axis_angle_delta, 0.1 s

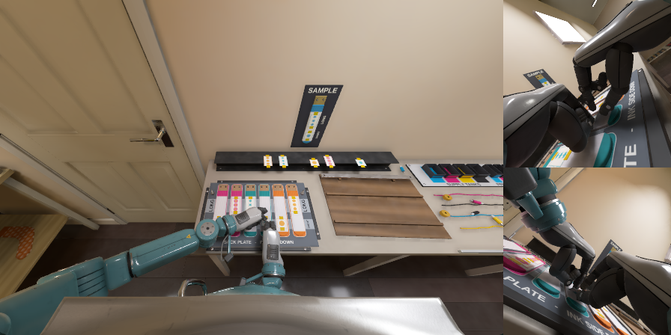R 336 -54 33, 77 0 -64, 64 -12 76, 0, tips 14 35 124, 16 55 126, 6 44 66. L 369 -45 17, 29 -52 -80, -40 70 -60, 0, tips 21 -44 80, 17 -50 125, 6 -44 75. Base. Head 0 50. Camera 110 0 628, 64 0 -77, 0 -100 0

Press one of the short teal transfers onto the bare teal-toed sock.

right position: 0.0 0.0 0.0; rotation: 0.06 0.99 0.11 0.1; gripper: 1.0; thumb: 0.1 -0.7 -0.1; index: -0.1 0.7 0.0; middle: 0.0 -0.1 0.4
left position: 0.1 0.0 -0.8; rotation: 0.93 0.26 0.25 0.7; thumb: 0.0 0.0 0.0; index: 0.0 0.1 0.0; middle: 0.0 0.0 0.0
base: 0.0 0.0 0.0
head: -0.1 -0.1
